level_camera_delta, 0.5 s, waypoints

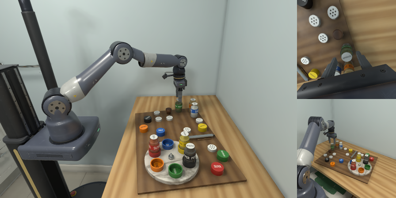R 161 444 933, 1 100 0, -4 0 100, 59. Base. Camera 556, -3 43 90, 100 6 0

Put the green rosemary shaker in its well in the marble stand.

R500538500500500500500 B500500500
